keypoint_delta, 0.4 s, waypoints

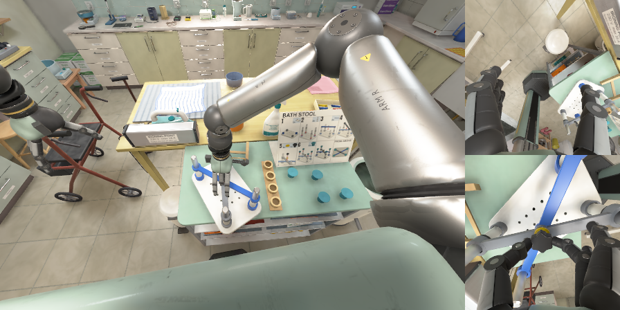R -37 587 328, 0 100 0, -7 0 -100, 29, tips 0 -25 144, 23 77 145, 0 21 146, -23 77 145. L -496 394 312, 0 100 -1, 64 1 77, 126, tips 0 76 145, 23 -74 147, 0 -74 147, -23 -74 147. Base. Camera 759, 0 80 59, 100 0 0

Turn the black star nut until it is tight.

R501499499479500480521500520t500529487i500501500m500457475r500501500 L500500500 B500500500
